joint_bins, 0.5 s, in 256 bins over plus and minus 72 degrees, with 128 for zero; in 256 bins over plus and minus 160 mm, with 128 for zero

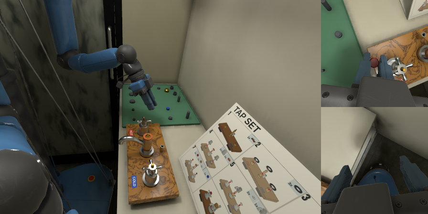R joints 43 -5 121 0 -102 0, 344 -463 132, 18 -17 -97, -68 -73 0, 94. L joints -25 -9 121 -3 -81 4, 453 55 140, 50 -17 -85, -34 -94 -1, 18. Torso joints 792. Base. Camera 433 -507 511, 8 83 -56, 99 -2 11

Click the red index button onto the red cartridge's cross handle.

128 128 128 128 128 128 255 109 130 127 121 126 140 22 128 128 128 128
